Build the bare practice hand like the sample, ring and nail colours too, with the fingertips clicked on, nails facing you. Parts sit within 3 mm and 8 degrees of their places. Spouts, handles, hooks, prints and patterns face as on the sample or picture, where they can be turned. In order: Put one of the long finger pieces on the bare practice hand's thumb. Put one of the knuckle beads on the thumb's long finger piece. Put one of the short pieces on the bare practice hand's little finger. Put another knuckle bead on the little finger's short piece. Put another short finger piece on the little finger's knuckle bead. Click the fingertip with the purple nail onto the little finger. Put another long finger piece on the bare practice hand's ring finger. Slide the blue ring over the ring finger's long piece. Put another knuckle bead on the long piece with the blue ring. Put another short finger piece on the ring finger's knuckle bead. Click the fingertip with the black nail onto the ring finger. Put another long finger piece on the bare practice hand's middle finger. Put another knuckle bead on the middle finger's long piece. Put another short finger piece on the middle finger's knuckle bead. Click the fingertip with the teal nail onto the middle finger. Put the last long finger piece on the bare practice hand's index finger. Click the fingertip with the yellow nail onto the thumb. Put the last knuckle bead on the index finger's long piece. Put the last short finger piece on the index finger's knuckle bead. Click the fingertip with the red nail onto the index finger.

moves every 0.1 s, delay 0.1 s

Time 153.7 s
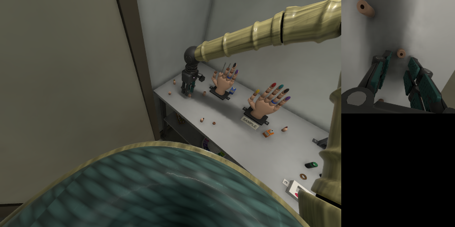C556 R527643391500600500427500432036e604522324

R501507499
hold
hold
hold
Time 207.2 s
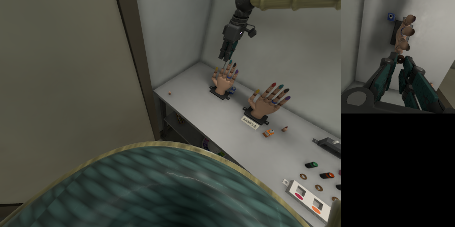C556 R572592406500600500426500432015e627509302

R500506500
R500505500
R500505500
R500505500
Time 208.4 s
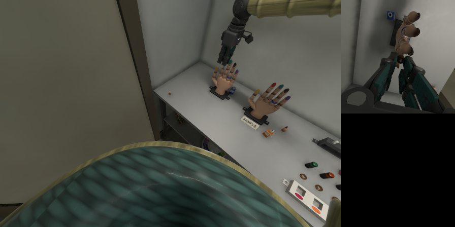C556 R572599406500600500427500432015e627511303

R499514499
R500509500
R500504500
hold
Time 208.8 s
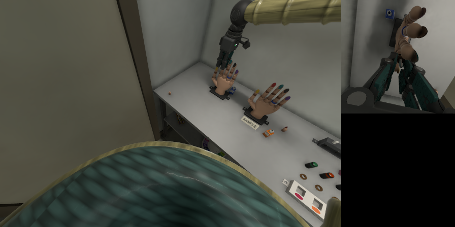C556 R572605406500600500427500432015e628514305

hold
hold
R500499500500500500515
hold
hold
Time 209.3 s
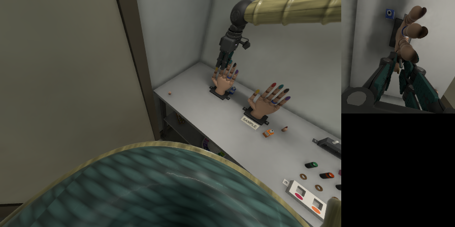C556 R572605406500600500427500432025e628514305

hold
R499496500
R499488500
R500477500
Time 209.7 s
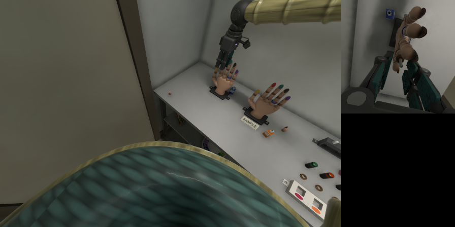C556 R572604406500600500427500432031e628514305

R500468500e498489494
R497464500e497488494
R493465500e493487496
R480477499e488489502
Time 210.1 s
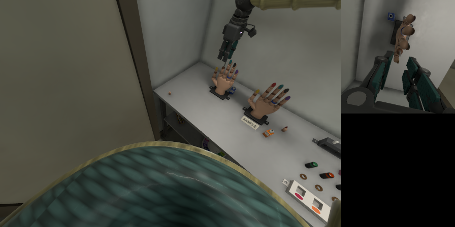C556 R571590406500600500426500432031e627509302

R462495498e482493510
R452512497500500499506e478497516
R451522496e477501518
R454527496e478505519
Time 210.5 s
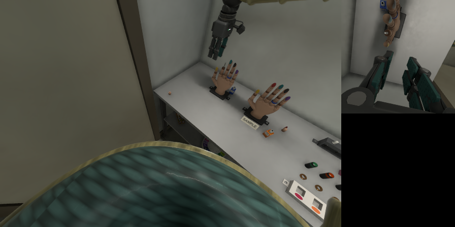C556 R555590405501600500427501432036e620506305

R455529496
R455530497
R455531498e476511521
R455531498
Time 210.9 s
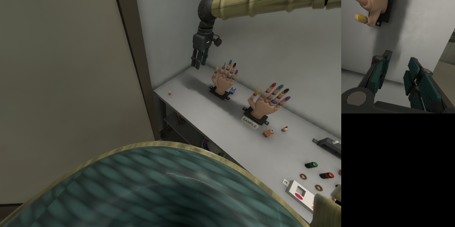C556 R535602403501600500426501432037e609508314

R456531498
R456529498
R455529498e471515520
R455528498
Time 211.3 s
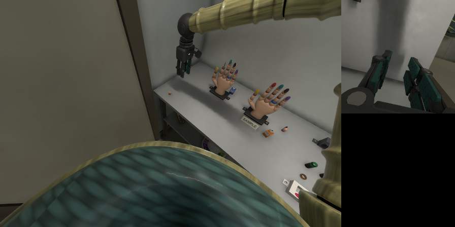C556 R516616402501600500426501432037e596512323

R455529497
R458529496
R463530496e474518515
R474527497500500501500
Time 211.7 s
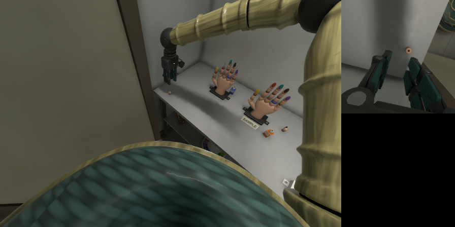C556 R497629401501600500427501432037e581519331

R487522498
R495513498
R498505499
hold
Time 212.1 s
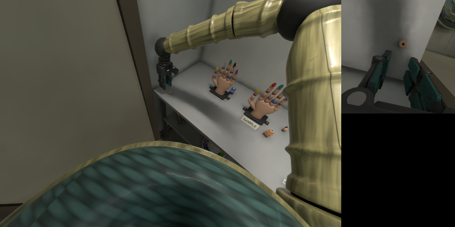C556 R491637400500600500427500432037e575524334

hold
R501499500
hold
hold
hold
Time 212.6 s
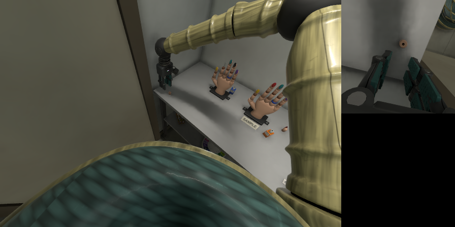C556 R491637400500600500427500432037e575524334

hold
R504504496
R507509492
R510515490
R510517490
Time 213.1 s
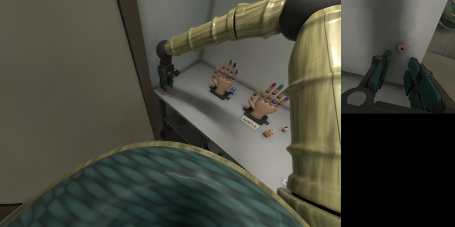C556 R493640398500600500426500432037e576524334

R506516493e506506501
R503512497e503508503
R501507498
R500503499
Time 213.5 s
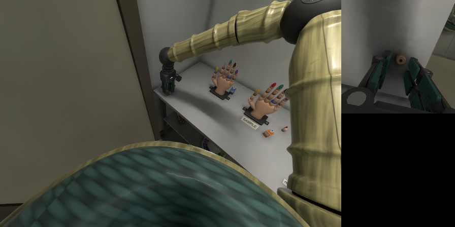C556 R496646396500600500427500432037e579526334

hold
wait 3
R499499500
R499500500
hold
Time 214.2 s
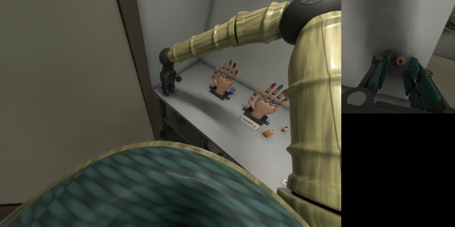C556 R496646396500600500427500432037e579527335

hold
hold
R499500500500500500464
hold
hold
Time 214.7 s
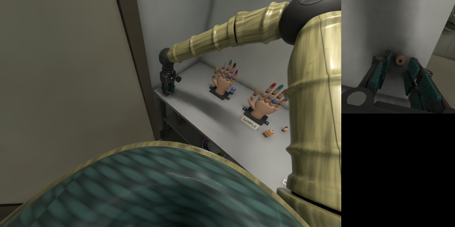C556 R495647396500600500427500432032e578527335

hold
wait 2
R500495500
R501487500
R506477501
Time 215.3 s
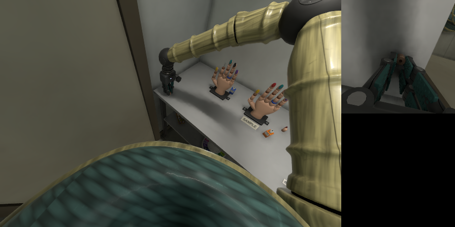C556 R495646396500600500427500432017e578527334

R515469502e515485490
R526464504e525484486
R537465505e531485484
R542467506e532485482
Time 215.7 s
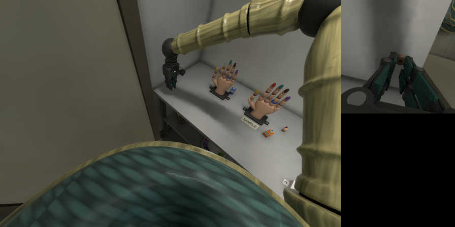C556 R502633397500600500427500432017e585520330

R543468505e531486481
R542468504e530486480
R543466504e530487480
R542466504e528488480
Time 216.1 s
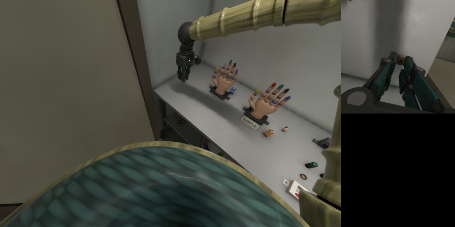C556 R520619399500600500426500432017e599513322

R541465505e525489480
R541465505e523490480
R541465506e522491480
R541466506e519492482
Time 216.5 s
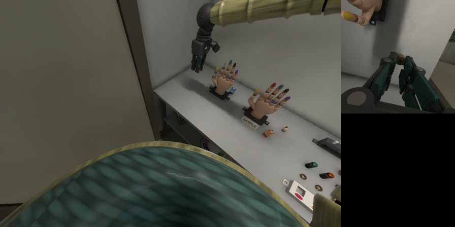C556 R539604401500600500427500432017e611509313

R542467506e518493482
R543471506e518495483
R546475507e518498485
R541486506e516501489
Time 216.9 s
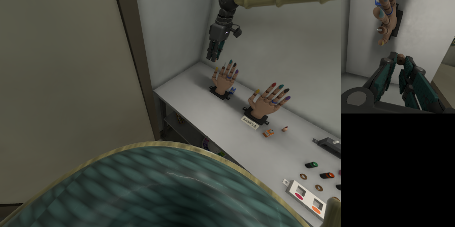C556 R557590404499600500426500432017e620505305

R532500505e513505493
R519512502e509507498
R508516501
R501513500
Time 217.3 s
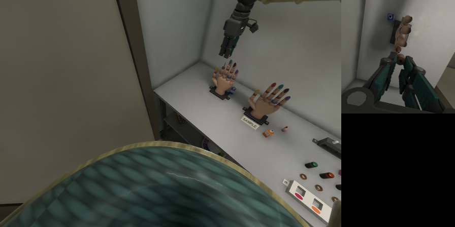C556 R571588406500600500426500432017e626508301

hold
hold
hold
hold
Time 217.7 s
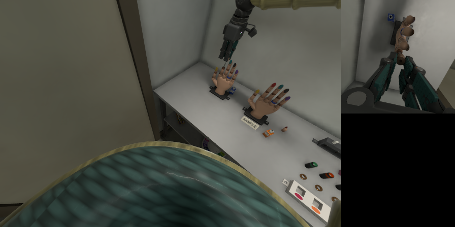C556 R572592406500600500426500432017e626509302

R500502500
R500504500
R499505500
R499505500
R499506500
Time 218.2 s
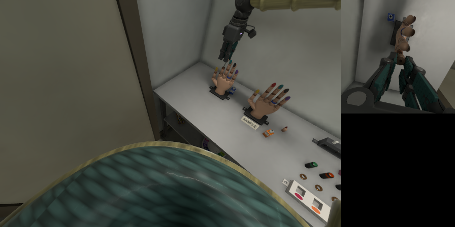C556 R572593406500600500426500432017e626509302

R500506500
hold
hold
hold
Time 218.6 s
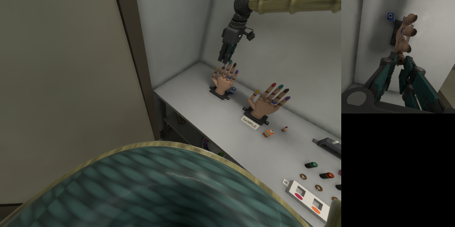C556 R572596406500600500426500432017e626510303

R500506500
R500513500
R500515500e503508503
R500511500
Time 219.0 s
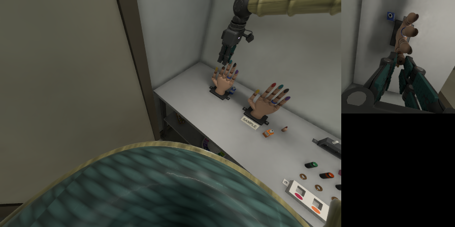C556 R572598406500600500426500432017e627511303

R499506499
hold
hold
hold
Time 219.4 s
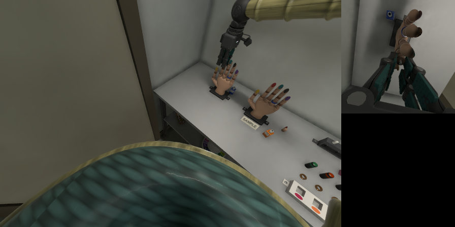C556 R572602406500600500427500432016e627512304

R500500500500500500516
hold
hold
hold
R500495500
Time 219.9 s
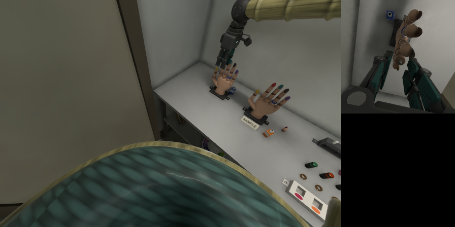C556 R572602406500600500427500432033e627512304

R500487500
R499476500
R499467499e498489494
R504466496e502489490
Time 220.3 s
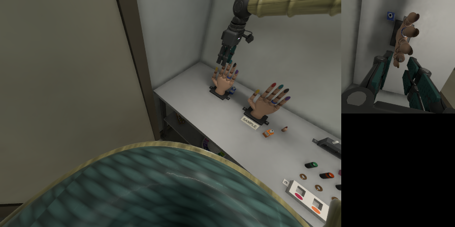C556 R572596406500600500427500432033e626510303

R514471491500502500500e507489485
R522478487500507500503e512489480
R527486483500513500500e514490478
R528493483500517500500e514491478
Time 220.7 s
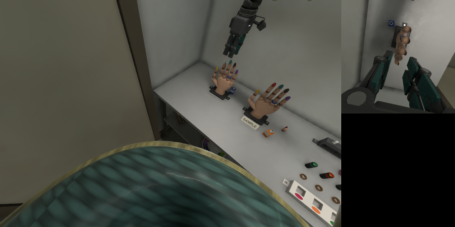C556 R577584403500600500423500436035e630505296

R529497483499519500500e514493478
R530500483499519500500e514495478
R531502482500519500500e515496477
R531504482500519500500e515496478
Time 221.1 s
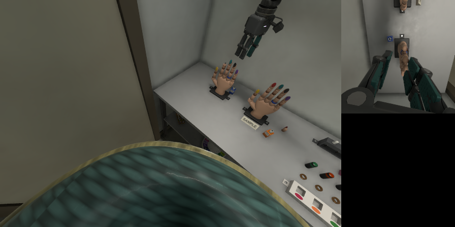C556 R590582395500600500409500459036e636502286

R529505482500519500500e513496479
R528508483499518499500e512498480
R529508482499518499500e512499480
R528509482500519500500e512499480
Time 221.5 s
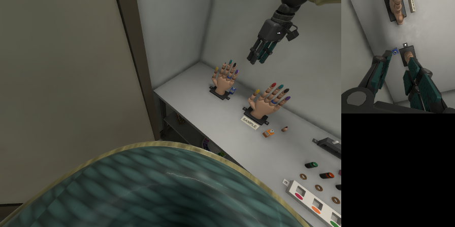C556 R603584387500600500401500486036e642500277

R527511482500519500500e512500480
R527512482500519500500e511500481
R527512482500518500500e510500481
R526513482500518500500e510501482
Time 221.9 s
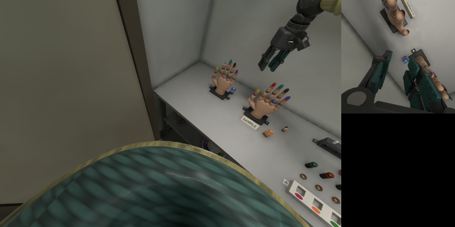C556 R615589380500600500401500515036e648500268

R525514481499519499500e509501483
R525515481499519499500e509501482
R524515481500518500500e509502482
R523515479500518500500e509502481
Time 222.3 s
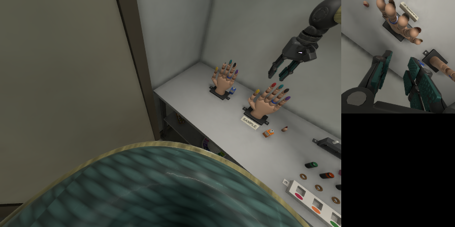C556 R627595372500600500409500542036e652501260

R523515479500519500500e508501482
R522516479500519500500e508502483
R521517479500519499500e507502483
R520516479500518499500e507502483
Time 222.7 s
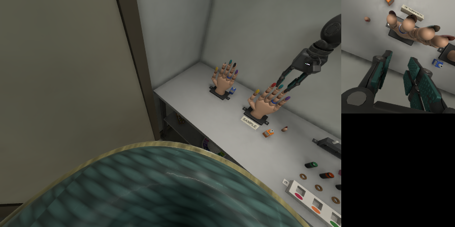C556 R637603363499600500425499566036e656502252

R519517477499518500500e507503483
R519517477499519500500e506502483
R519517476500519500500e506502482
R518517476500518500500e506502482
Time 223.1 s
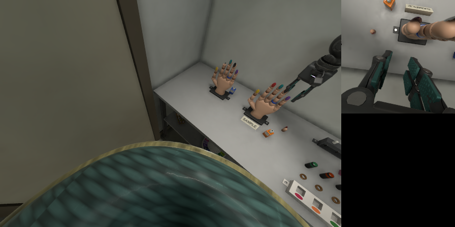C556 R646610353500600500446500584036e659503244

R517517476500518500500e505503483
R516517475500519499500e504502483
R515517475499519499500e504502483
R514517474500518500500
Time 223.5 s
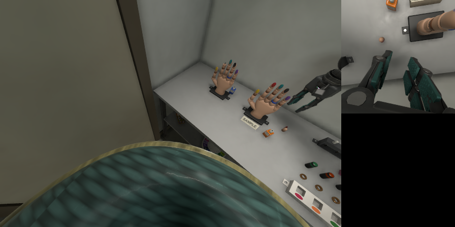C556 R654618342500600500472500596036e662504236

R513519474500518500500
R511520474500517500500
R509521476499516500500e504503488
R507520481499511500500e504505492
